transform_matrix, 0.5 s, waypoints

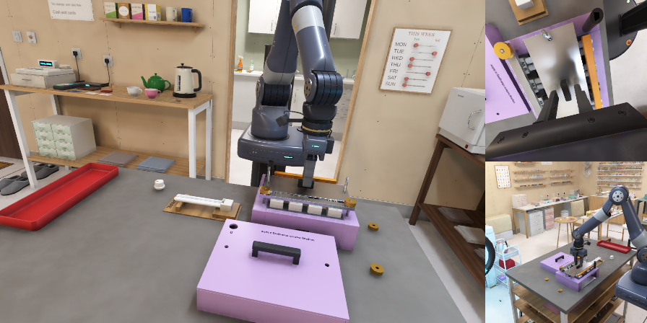R 449 140 990, -1 -1 -100, -100 -2 1, 33. Base. Camera 1094 84 1290, -91 -16 -39, -20 98 6
matrix: 0.016 -1.000 -0.010 0.449 -1.000 -0.016 -0.007 0.140 0.006 0.010 -1.000 0.990; gripper: 0.033
base: 0.000 0.000 0.000

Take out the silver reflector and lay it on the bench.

matrix: 0.016 -1.000 -0.003 0.449 -1.000 -0.016 -0.002 0.141 0.002 0.003 -1.000 0.978
